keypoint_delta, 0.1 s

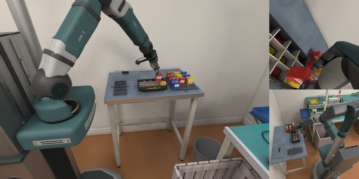R 149 372 870, 42 90 -11, 17 4 98, 12, tips 16 27 124, 16 65 126, 7 44 65. Base. Camera 497, -2 49 87, 100 3 0

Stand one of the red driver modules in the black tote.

R501501500502500512498499488t500507498i501494499m500501499 B482500500
